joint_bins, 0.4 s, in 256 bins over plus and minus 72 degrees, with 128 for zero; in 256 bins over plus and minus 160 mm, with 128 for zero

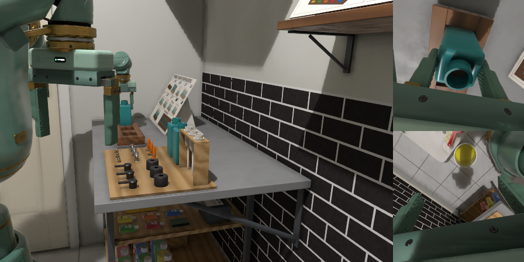R joints 57 61 -38 123 145 -150 44, 385 -314 257, -1 0 -100, -94 34 0, 110. L joints -14 67 31 73 103 -112 -66, 293 692 127, 3 0 -100, 97 25 3, 55. Torso joints 363. Base. Camera 536 -784 375, 6 97 -23, 100 -6 3

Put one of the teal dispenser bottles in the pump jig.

128 128 128 128 128 128 128 255 129 127 126 127 126 130 126 105 128 128 128 128
